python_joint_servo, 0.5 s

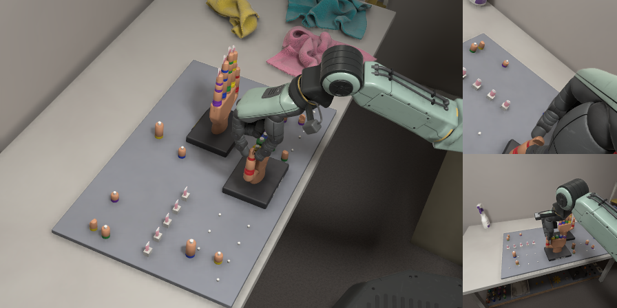R joints -9 -4 119 -14 -80 21, 534 40 149, 1 0 -100, 97 -24 1, 0, tips 19 42 148, 22 69 150, 8 53 81, -14 50 72. Torso joints 660. Base. Camera 524 1120 1154, 3 -73 -69, -98 -14 10
arm.servo_j([-0.156, -0.073, 2.083, -0.242, -1.401, 0.364])
arm.gripper.move(0.000)
arm.move_thumb(0.019, 0.042, 0.148)
arm.move_index(0.022, 0.069, 0.150)
arm.move_middle(0.008, 0.053, 0.081)
arm.move_ring(-0.014, 0.050, 0.072)
torso.move(0.660)
base.move(0.000, 0.000, 0.000)

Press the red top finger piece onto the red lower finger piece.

arm.servo_j([-0.156, -0.071, 2.082, -0.242, -1.411, 0.363])
arm.gripper.move(0.003)
arm.move_thumb(0.019, 0.040, 0.148)
arm.move_index(0.021, 0.071, 0.150)
arm.move_middle(0.008, 0.053, 0.082)
arm.move_ring(-0.014, 0.049, 0.073)
